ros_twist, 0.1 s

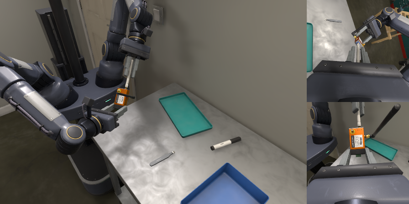R 474 -19 159, -39 89 -25, 89 43 14, 44. L 428 72 250, 40 -59 -70, -39 -80 45, 17. Camera 984 -245 643, -60 47 -65, 62 78 -2

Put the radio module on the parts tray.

right_twist: {linear: {x: 0.000, y: 0.000, z: 0.000}, angular: {x: 0.00, y: 0.00, z: 0.00}}
right_gripper: {position: 0.035}
left_twist: {linear: {x: 0.000, y: 0.000, z: 0.000}, angular: {x: -0.01, y: 0.02, z: 0.01}}
left_gripper: {position: 0.000}
